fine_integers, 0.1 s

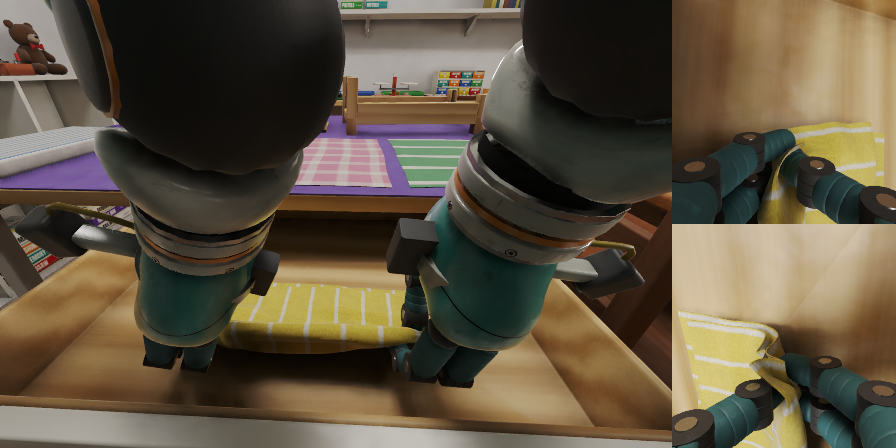R 348 -53 718, 30 11 -95, -95 0 -31, 0, tips 0 -4 146, 12 5 146, -12 6 148. L 348 136 717, 29 40 -87, 95 0 32, 0, tips 0 4 144, 12 -2 147, -12 -1 147. Base. Head 3 29. Camera 184 5 916, 88 4 -48, 5 -100 0
34798,-5258,71789,-20204,19920,-2039,0,0,-428,14616,1152,465,14620,-1151,568,14800,34785,13581,71685,-20311,-21815,-7758,0,0,433,14446,1152,-176,14710,-1151,-50,14717,0,0,0,503,5004

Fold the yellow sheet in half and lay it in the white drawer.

34745,-5267,71767,-20211,19928,-2030,0,0,1272,13466,1151,-635,13970,-1151,-932,13900,34773,13613,71692,-20275,-21829,-7767,0,0,-1017,13546,1151,1024,13910,-1151,1000,13917,-3,9,0,503,4979
